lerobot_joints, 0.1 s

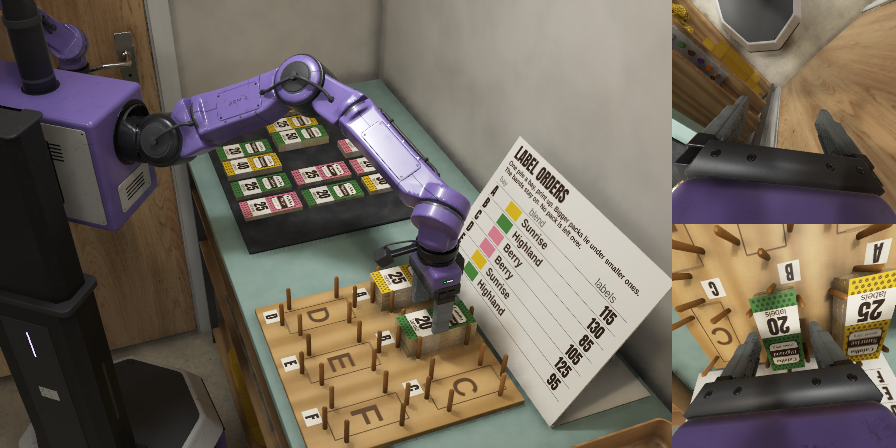R joints 153 57 -111 69 71 -84 -48, -46 -783 936, -1 0 -100, 79 61 -1, 69. L joints 168 16 31 141 -19 -48 51, 310 129 935, 0 0 -100, 26 97 0, 94. Torso joints 692. Base. Camera -955 -916 1831, 75 25 -62, 32 -95 0
{"right_j1.pos": 153.0, "right_j2.pos": 56.7, "right_j3.pos": -111.1, "right_j4.pos": 68.9, "right_j5.pos": 71.0, "right_j6.pos": -84.2, "right_j7.pos": -48.2, "right_grip.pos": 73, "left_j1.pos": 167.8, "left_j2.pos": 16.4, "left_j3.pos": 30.8, "left_j4.pos": 140.6, "left_j5.pos": -18.7, "left_j6.pos": -48.2, "left_j7.pos": 51.0, "left_grip.pos": 100, "t1.pos": 691.8, "forward.pos": 0.0, "left.pos": 0.0, "turn_left.pos": 0.0}

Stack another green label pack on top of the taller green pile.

{"right_j1.pos": 146.8, "right_j2.pos": 45.1, "right_j3.pos": -105.3, "right_j4.pos": 82.2, "right_j5.pos": 70.2, "right_j6.pos": -82.4, "right_j7.pos": -49.1, "right_grip.pos": 73, "left_j1.pos": 167.7, "left_j2.pos": 16.4, "left_j3.pos": 30.7, "left_j4.pos": 140.6, "left_j5.pos": -18.7, "left_j6.pos": -48.2, "left_j7.pos": 50.9, "left_grip.pos": 100, "t1.pos": 691.9, "forward.pos": 0.3, "left.pos": 0.1, "turn_left.pos": 0.0}
